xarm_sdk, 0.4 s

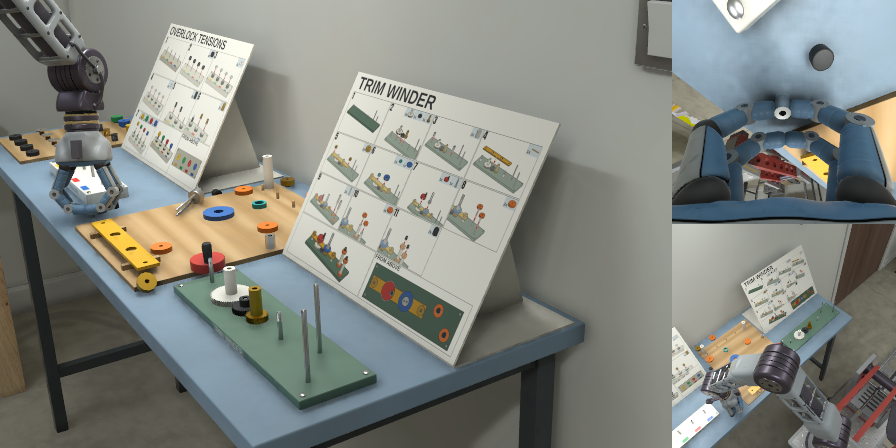R 465 -388 829, -21 12 -97, -50 -86 0, 10, tips 18 -14 130, 18 12 130, -18 7 127, -18 -6 127. Base. Camera -1006 -37 1335, 81 -47 -35, -51 -86 -4
arm.set_servo_cartesian([464.6, -388.0, 828.5, -179.8, 13.9, -30.2])
arm.set_gripper_position(67)
arm.move_thumb(18.1, -13.8, 130.2)
arm.move_index(18.4, 12.1, 130.4)
arm.move_middle(-18.4, 7.0, 127.2)
arm.move_ring(-18.4, -5.6, 127.2)
base.move(0.0, 0.0, 0.0)

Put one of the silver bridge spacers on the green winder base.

arm.set_servo_cartesian([447.0, -390.9, 847.7, -179.8, 13.7, -29.6])
arm.set_gripper_position(0)
arm.move_thumb(18.1, -10.4, 128.8)
arm.move_index(18.4, 6.7, 128.0)
arm.move_middle(-18.4, 8.7, 128.1)
arm.move_ring(-18.4, -6.7, 128.2)
base.move(0.1, 0.0, 0.0)
